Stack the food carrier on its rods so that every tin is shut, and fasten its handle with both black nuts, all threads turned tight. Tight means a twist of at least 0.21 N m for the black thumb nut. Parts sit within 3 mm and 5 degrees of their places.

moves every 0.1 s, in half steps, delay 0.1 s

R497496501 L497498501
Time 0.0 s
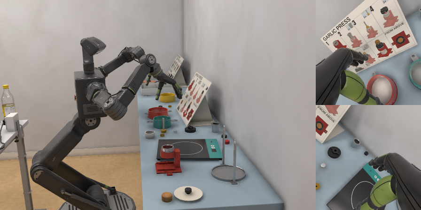C515 R509599677500600500597500525096t515488623i521606624m504606625r487607622l472604602e447598627 L494598771500600500404500474096t515512623i521394624m504394625r487393622l472396602e448561839

R497494501 L497494501
R496484503e498486499 L496484503e501486498
R496470503e496470498 L496470503e500472500
R499456502e500462500 L499458502e501460498
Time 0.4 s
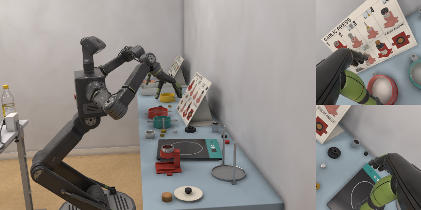C515 R509596677500600500597500525096t515488623i521606624m504606625r487607622l472604602e447595627 L494594771500600500404500474096t515512623i521394624m504394625r487393622l472396602e448558839

R499448502e507460504 L499450502e499454497
R499446502e509460504 L497446501e499454497
R496452503e504460502 L497454501e501458498
R496456503e496458498 L497458501e501458498
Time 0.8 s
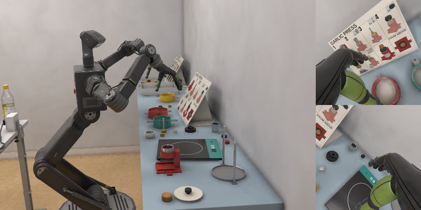C515 R510586677500600500597500525096t515488623i521606624m504606625r487607622l472604602e449588628 L494585771500600500404500473096t515512623i521394624m504394625r487393622l472396602e448550838

R497458501e495456497 L496458503e501458498
R497458501e496458498 L495458502e501460498
R496458503e498460499 L496458503e501462498
R496460503e498462499 L497462501e501462498
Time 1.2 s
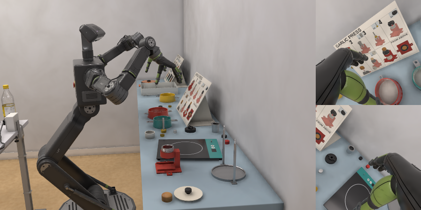C515 R510576677500600500597500525096t515488623i521606624m504606625r487607622l472604602e448577628 L494575771500600500404500474096t515512623i521394624m504394625r487393622l472396602e448539838

R497458501e498462499 L497460501e501462498
R497458501e498462499 L497460501e501462498
R497462501e496462498 L496462503e503464499
R496464503e491458496 L496464503e503462499
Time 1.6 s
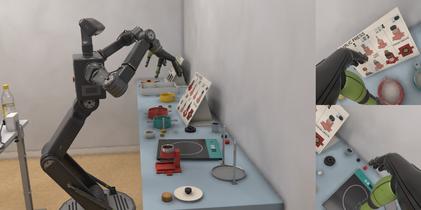C515 R510569677500600500597500525096t515488623i521606624m504606625r487607622l472604602e449571628 L494568771500600500404500474096t515512623i521394624m504394625r487393622l472396602e448532838

R496470503e484456492 L497472501e503466499
R496482503e487472494 L497484501e503480499
Re496492498
hold
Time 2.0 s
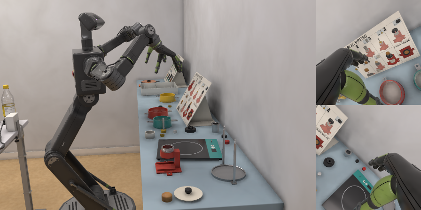C515 R509564677499600500597500525096t515488623i521606624m504606625r487607622l472604602e446563627 L494563771500600500404500473096t515512623i521394624m504394625r487393622l472396602e448526839

hold
hold
hold
Lt500501499i500498499
Lt500508497i500491496m500495498r500498499
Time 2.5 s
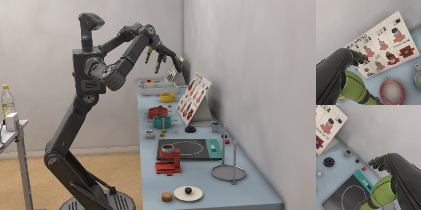C515 R509564677500600500597500525096t515488623i521606624m504606625r487607622l472604602e446563627 L494563771500600500404500474096t515512623i521394624m504394625r487393622l472396602e448526839

Lt499515492i500484491m500490494r500492495l499495497
Lt501520487i500479485m500482487r500485490l499489492
Lt501517487i500484488m500482486r500483488l498483485
Lt500510491i500490490l499487488
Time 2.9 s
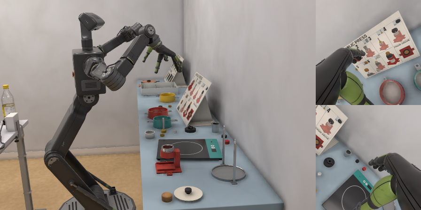C515 R509564677500600500597500525096t515488623i521606624m504606625r487607622l472604602e446563627 L494563771500600500404500474096t516531612i521375613m504376613r487379612l471385594e448526839

Li500495494m500493494r500492494
Lt499501498m500497498r500494495l499496495
L496498503t500499500i500501501m500500501r500498499l500498498
L500506518500498500500t500498501i500502501m500501500r500502502l501500500
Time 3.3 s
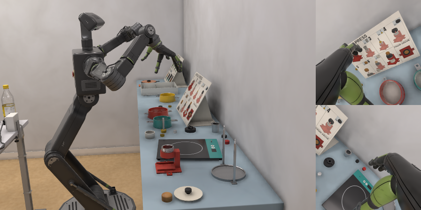C515 R509564677500600500597500525096t515488623i521606624m504606625r487607622l472604602e446563627 L494563771500600500404500474096t515536607i521371607m504370608r487370606l470378587e448526839

L504518542500494500500t500491506i500506504m500503501
L507532566500492500500t500497502i500502501m500501501l500501501
L510542583500490500500t500491506i500504503m500503502
L512548593500488500500t500502499i500498499m500500501
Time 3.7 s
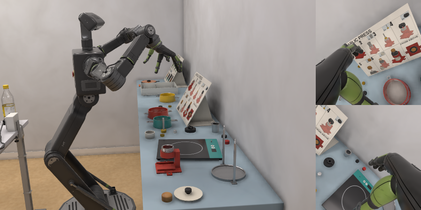C515 R509564677500600500597500525096t515488623i521606624m504606625r487607622l472604602e447563627 L496570784500600500405500468096t515530611i521375610m504372610r487373608l470378587e445531848

L511548595500486500500t500497502i500502501m500501500
L511548595501486498500t500504498i500498499m500499500
L512548593501488498500t500497502i500502501m500501500
L513548596500488500500t500492505i500504503m500503502
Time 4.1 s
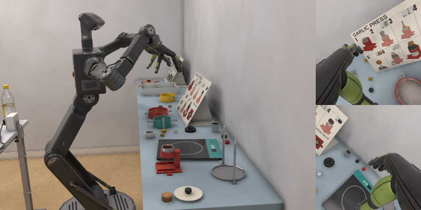C515 R509564677500600500597500525096t515488623i521606624m504606625r487607622l472604602e446563627 L499580802500600500408500460096t515530612i521375610m504373610r487373608l470378587e440537858

L513546596500486500500
L513548596500486500500t500495503
L511548595500488500500t500509494i500496498m500498500
R497498501 L511548595501488498500
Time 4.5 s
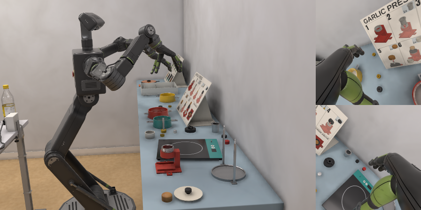C515 R509564677500600500597500525096t515488623i521606624m504606625r487607622l472604602e446563627 L503592825500600499413499450096t515524615i521378613m504375612r487373608l470378587e429547870

L513548596503486499500
L513548596500486500500
L513548596500488500500
L511550595501488498500t500501500
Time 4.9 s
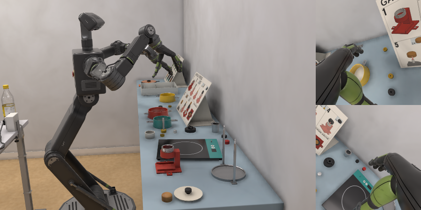C515 R510564677500600500597500525096t515488623i521606624m504606625r487607622l472604602e446563627 L507603846499600499419499442096t515532610i521375611m504373612r487373608l470378587e422554876

L512548593501488498500e481518511
L512548593501486498500e487514507
L514546594501486498500
L513548596500488500500
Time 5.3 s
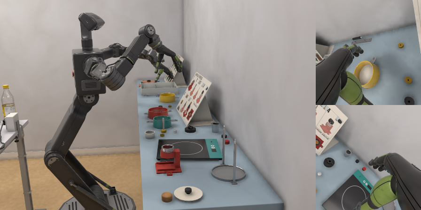C515 R509564677500600500597500525096t515488623i521606624m504606625r487607622l472604602e446562627 L510614867500600499425500434096t515533610i521375611m504373612r487373608l470378587e419558877

L511550595500488500500
L512550593501486498500
L513548591503486499500
L511542581502488501500
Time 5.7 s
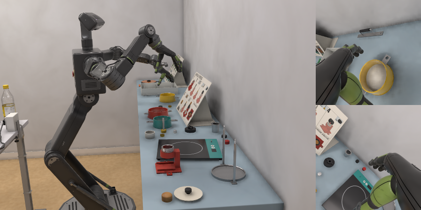C515 R509564677500600500597500525096t515488623i521606624m504606625r487607622l472604602e446563627 L514625888500600500432500427096t515533610i521375611m504373612r487373608l470378587e421563877

L509534567500492500500
L505520540501494498500
L502506514
L500498500
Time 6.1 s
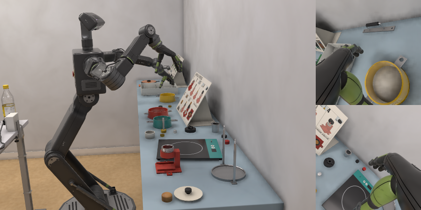C515 R510564677500600500597500525096t515488623i521606624m504606625r487607622l472604602e446562627 L515630898500600500435500424096t515533610i521375611m504373612r487373608l470378587e424566875

hold
hold
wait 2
L498496499
hold
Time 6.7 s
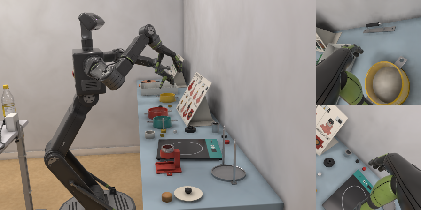C515 R509564677500600500597500525096t515488623i521606624m504606625r487607622l472604602e446562627 L516630898500600500435500424096t515533610i521375611m504373612r487373608l470378587e424566875

hold
L498502499
L502522496
L505546494
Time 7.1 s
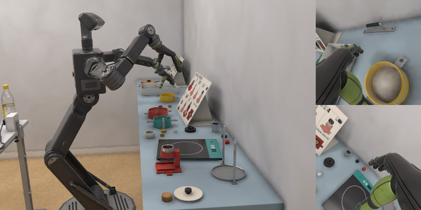C515 R509564677500600500597500525096t515488623i521606624m504606625r487607622l472604602e446562627 L516631897500600500435500424096t515533610i521375611m504373612r487373608l470378587e424566875

L504558496500498500500
L504558497
L498550499
L496540498t500497503i500505504m500505504r500506504l501503504
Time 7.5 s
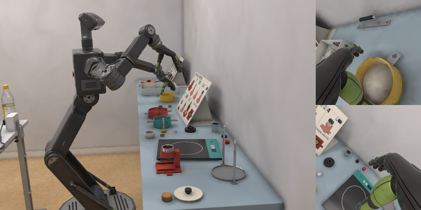C515 R510564677499600500597500525096t515488623i521606624m504606625r487607622l472604602e446563627 L517643897500600500436500423096t515533610i521375611m504373612r487373608l470378587e427571873

L497522501t500495504l502508508
L497508501t500495503i500505504m500505504r500505504l501503503
L498500499t500497502i500505504m500505504r500504503l501504504
Li500504503m500505503r500504503l500502502
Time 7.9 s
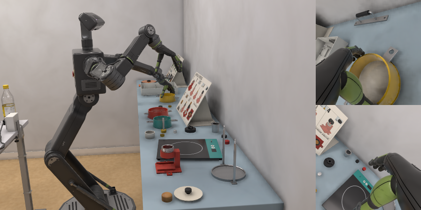C515 R509564677500600500597500525096t515488623i521606624m504606625r487607622l472604602e446562627 L517648897500600500436500423096t515528614i521380615m504379616r487379613l472383593e428574871

Lt500499501
Lt500497502i500506504m500505504r500505503l500505504
Lt500496502i500501500m500501500r500505503l500505504
Lt500495503m500499500r500504503l500505504
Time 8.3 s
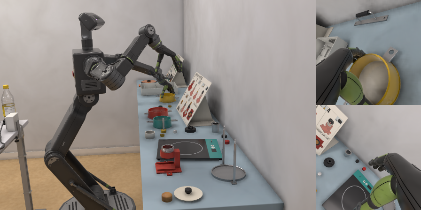C515 R509564677500600500597500525096t515488623i521606624m504606625r487607622l472604602e446562627 L517648897500600500436500423096t515524616i521385619m504385620r488386617l472389598e428574871

Lt500495502m500498498r500504503l500504503
Lt500496502r500504503l500506504
Lt500497502i500498500r500505503l500507504
Lt500497502r500501500
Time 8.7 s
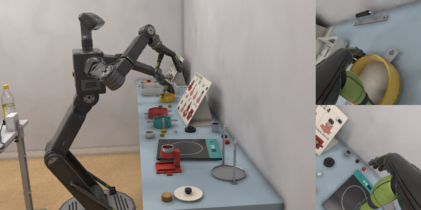C515 R509564677500600500597500525096t515488623i521606624m504606625r487607622l472604602e446562627 L517648897500600500436500423096t515520619i521383617m504383619r487389620l472396602e428574871

Lt500501499i500500499r500499499l500497498
Lt500487503i500508502m500504501l500492495
Lt501472505i500514505m500508502
Lt501462505i500518506m500511503r500502500
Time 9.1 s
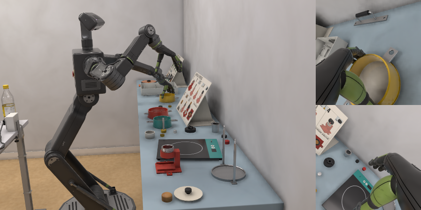C515 R509564677500600500597500525096t515488623i521606624m504606625r487607622l472604602e446562627 L517648896500600500436500423096t515516620i521386618m504384619r487387619l472392600e428574871

Lt501465504r500505501
Lt500465504i499519506m500512503r501509503l500501501
Li499519506r501508502
hold
Lr501507502
Rt500497499i500504498m500502499
Rt499489495i500513494m500508496r500505498l500502499
Rt498482490i500520488m500517490r500512493l499507495
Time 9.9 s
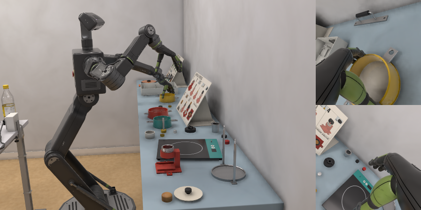C515 R509564677500600500597500525096t515487623i521606624m504607625r487607622l472604602e446563627 L517647896500600500436500423096t515514621i521387619m504385620r487388619l472391599e428574871

Rt503480486i500520485m500518487r500520487l498515488
Rt503486488i500513489m500511490r500514489l498516485
Rt502493492i500508491m500509492l499512489
Rt497498497i500503496r500506494
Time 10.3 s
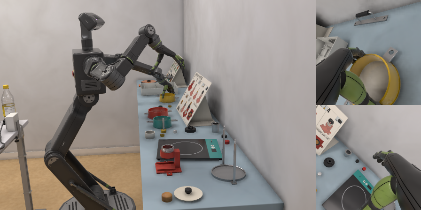C515 R509564677500600500597500525096t517466609i521627611m504625612r487625610l470617592e446563627 L517647896500600500436500423096t516514621i521386619m503385620r487388619l472391599e428574871

Rt498499499l499504495
Rl499503496 Lt498465503m501512502r501508503
R498500504
R498502513504496502500
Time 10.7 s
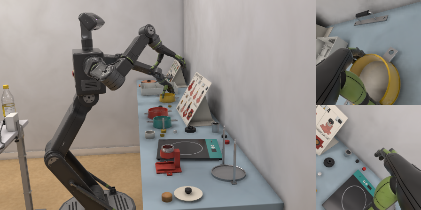C515 R509564677500600500597500525096t515464606i521630607m504631608r487630605l469624585e446563627 L517647896500600500436500423096t516514621i521386619m504385620r487388619l472391599e428574871

R497506523507492504500 Lr501510503
R496510536511490505500
R494512548516486508500
R493514559521482511500e516508508
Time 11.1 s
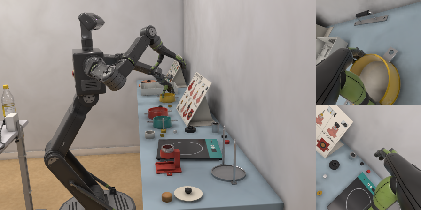C515 R509566683496600507595502531096t515463606i521630607m504631608r487631604l469625583e449564628 L517647896500600500436500423096t515514621i521386619m504385620r487388619l472391599e428574871

R489516571526480515500e518508509
R485514580530478517500e520512510
R478512589535476520500e522514513 Lt497466503i499518505
R473508594538478523500e527516518
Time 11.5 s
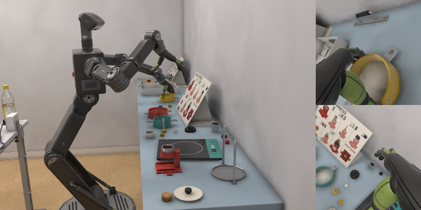C515 R507569698484596522589505545096t515463606i521630607m504631608r487631604l469625583e452566630 L517647896500600500436500423096t515514621i521386619m504385620r487388619l472391599e428575871

R468502600542478528500e527518518
R462496604547478535500e530520521
R458484602549478540500e534522526
R459474600551482546500e530522524
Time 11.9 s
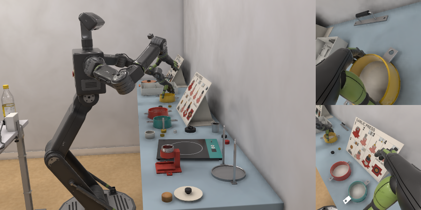C515 R499570720459579545579506561096t515463606i521630607m504631608r487631604l469625583e458570634 L517647896500600500436500423096t515514621i521386619m504385620r487388619l472391599e428574871

R462466599553486551500e534520530
R469458589552488557500e533524532
R478452585550492565500e532526534 Lm502512503r501511503
R492452579547496572500e534524539
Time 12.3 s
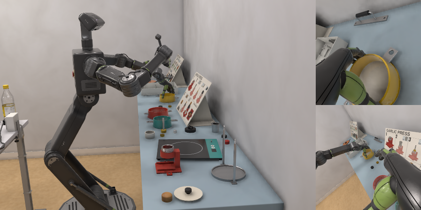C515 R490561742430536561568508573096t515463606i521630607m504631608r487631604l469625583e465574640 L517647896500600500436500423096t515514621i521386619m504385620r487388619l472391599e428574871

R507456575541500579500e533524541
R524466572534504584500e530528542
R540482572528506588500e530526546
R553502573519508592500e530524548
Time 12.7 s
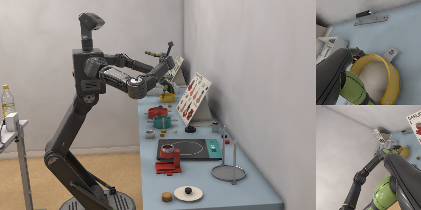C515 R494549761430465562557525578096t515463606i521630607m504631608r487631604l469625583e474581651 L517647897500600500436500423096t515514621i521386619m504385620r487388619l472391599e428574871

R562526578510510597500e529522550
R568548579502510599500e528520552
R572562576494510602500e526512551
R574568571488510604500e525502548
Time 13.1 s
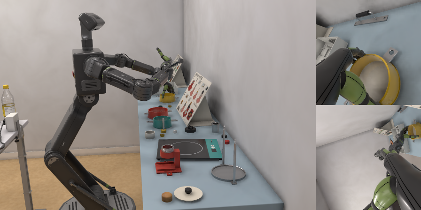C515 R508553776470427562537550578096t515463606i521630607m504631608r487631604l469625583e479585660 L517647897500600500436500423096t515514621i521386619m504385620r487388619l472391599e428574871

R574572562486512605500e526492546
R572576554485514606500e527482545
R561576544485514606500 Lt498467503m501512502r501512504
R547582537485516606500
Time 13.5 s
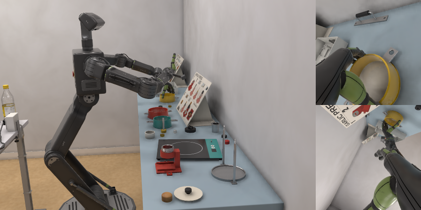C515 R527570790533435568494570571096t515463606i521630607m504631608r487631604l469625583e484584670 L517647897500600500436500423096t515514621i521386619m504385620r487388619l472391599e428574871

R528584529482518603500
R508584524482518598500 Lr501510503
R491578518480518595500
R476570513479518592500e517462542
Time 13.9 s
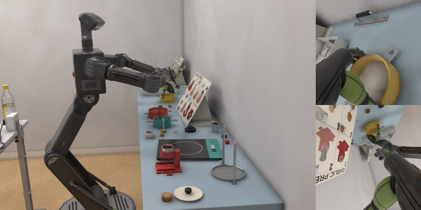C515 R535591797574488566451556566096t515463606i521630607m504631608r487631604l469625583e489579679 L517647897500600500436500423096t515514621i521387619m504385620r487388619l472391599e428574872

R461558507477520587500e515460541
R450546502476520580500e513460538
R444536496475520577500e509466536
R441526493475520572500e507470535
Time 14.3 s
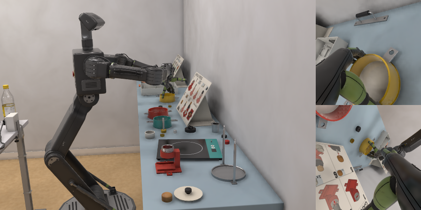C515 R526608798569554549432525569096t515463606i521630607m504631608r487631604l469625583e492569689 L517647897500600500436500423096t515514621i521387619m504385620r487388619l472391599e428574871

R437516491474518565500e506468537
R436508488474516556500e505472531
R439498488477514551500e504472527
R444494488477514547500e501478525 Le501506498
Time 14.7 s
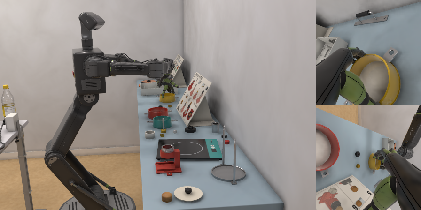C515 R512613796540588527434507575096t515463606i521630607m504631608r487631604l469625583e493562694 L517647897500600500436500423096t515514621i521387619m504385620r488388619l472391599e428574872

R448488488478512540500e500478522
R454488488480510535500e501482525
R461486489482508531500e500486522
R465486489485508526500e500486518
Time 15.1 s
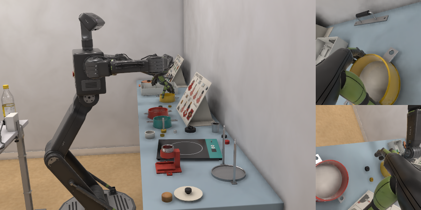C515 R501612793517598511440501580096t515463606i521630607m504631608r487631604l469625583e493558698 L517647897500600500436500423096t515514621i521387619m504385620r488388619l472391599e428574872

R473488491487506518500 Lt498468503i498517505
R481488493491504513500
R487492496496502509500
R493496496
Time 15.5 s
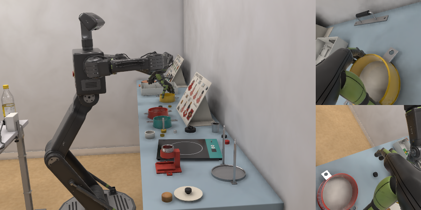C515 R495609791502600501443500582096t515463606i521630607m504631608r487631604l469625583e493556700 L517647897500600500436500423096t515514621i521387619m504385620r487388619l472391599e428574871

hold
R499498497500500500500
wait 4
R497496496
hold
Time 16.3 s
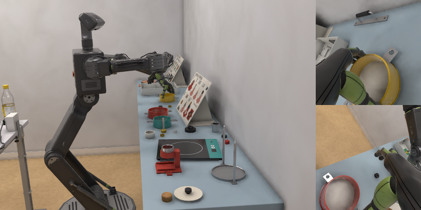C515 R494609791500600500444500583096t515463606i521630607m504631608r487631604l469625583e493556700 L517647897500600500436500423096t515514621i521387619m504385620r487388619l472391599e428574871

Lt498469503m500512502r502511503
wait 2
R497520496
R497546496 L498498499
R497566496498500499500e501532507 L498496499
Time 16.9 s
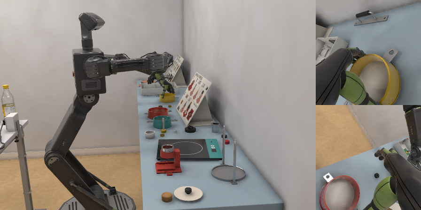C515 R494612791500600500444500583096t515463606i521630607m504631608r487631604l469625583e493559700 L517647897500600500436500423096t515514621i521387619m504385620r488388619l472391599e428574871

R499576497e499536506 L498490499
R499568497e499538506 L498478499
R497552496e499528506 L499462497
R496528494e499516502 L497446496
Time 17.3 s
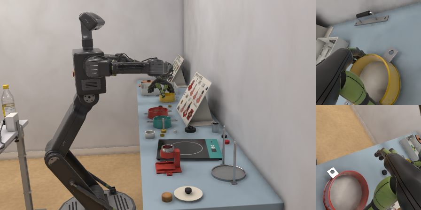C515 R494626791500600499444501583096t515463606i521630607m504631608r487631604l469625583e493564701 L517646897500600500436500423096t515514621i521387619m504385620r488388619l472391599e427573872

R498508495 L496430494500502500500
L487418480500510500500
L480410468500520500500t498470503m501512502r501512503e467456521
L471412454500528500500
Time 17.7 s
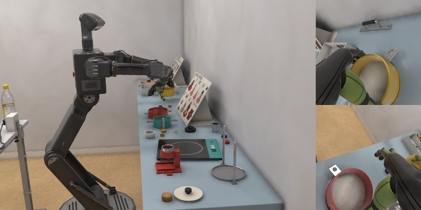C515 R494630790500600499444501583096t515463606i521630607m504631608r487631604l469625583e493566701 L516633895500600500433500425096t515514621i521387619m504385620r488388619l472391599e423568875

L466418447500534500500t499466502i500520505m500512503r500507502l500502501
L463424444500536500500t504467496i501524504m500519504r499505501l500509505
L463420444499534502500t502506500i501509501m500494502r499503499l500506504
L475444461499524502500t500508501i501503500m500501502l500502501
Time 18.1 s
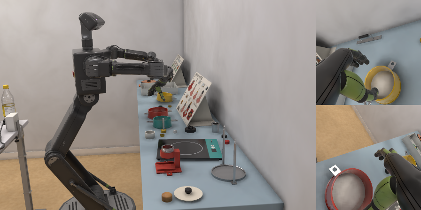C515 R494630790500600499444501583096t515463606i521630607m504631608r487631604l469625583e493566701 L509615885501600501418501443055t515476624i520411626m504401624r488398622l472395602e412560880

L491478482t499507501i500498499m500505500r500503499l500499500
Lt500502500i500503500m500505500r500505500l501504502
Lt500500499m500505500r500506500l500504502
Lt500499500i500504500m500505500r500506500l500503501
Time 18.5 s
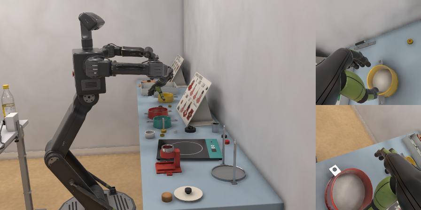C515 R494630790500600499444500583096t515463606i521630607m504631608r487631604l469625583e493566701 L506608880500600500412500452056t515482625i521417626m504405625r488405621l472400605e408558882

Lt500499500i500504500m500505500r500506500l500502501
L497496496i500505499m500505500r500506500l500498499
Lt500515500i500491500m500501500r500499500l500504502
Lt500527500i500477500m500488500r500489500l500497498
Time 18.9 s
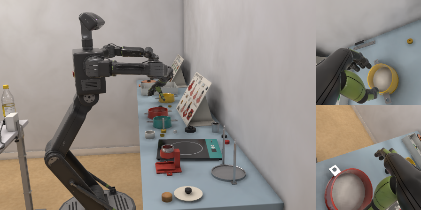C515 R494630790500600499444501583096t515463606i521630607m504631608r487631604l469625583e493566701 L506608880500600500412500452050t515481624i521422626m504410625r488412621l472402605e408558882

Lt500533496i500468495m500475496r500474496l500487492
Lt500530491i500467486m500470489r500469489l498475482
Lt500526487i500479488
Lt498516490i500486490m500488492
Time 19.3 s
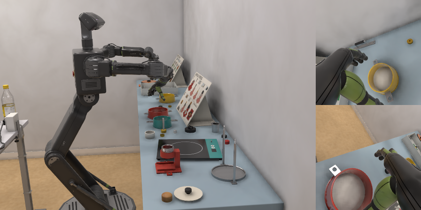C515 R494630790500600499444501583096t515463606i521630607m504631608r487631604l469625583e493566701 L506608880500600500412500452096t515516621i521389621m504388621r487388617l472388597e408558882

Lm500493495r500493495l500496496
Lt500503497
hold
hold
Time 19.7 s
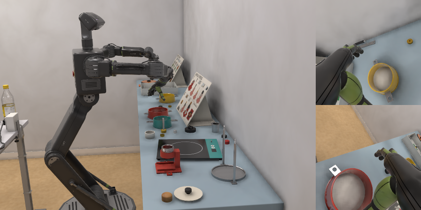C515 R494630790500600499444501583096t515463606i521630607m504631608r487631604l469625583e493566701 L506608880500600500412500452096t514532611i521375611m504374612r487374608l471379588e408558882

Lt501500499
hold
hold
L497496496
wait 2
L499498497
L502504501500490500500
L504510504500480500500
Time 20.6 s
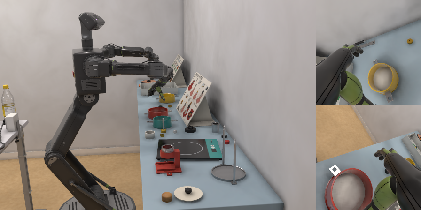C515 R494630790500600499444501583096t515463606i521630607m504631608r487631604l469625583e493566701 L506608880500600500413500451096t515533610i521375611m504374612r487373608l470378587e409558881

L507516508501472498500
L510520512501466498500
L512522513500464500500
L510522512502464501500
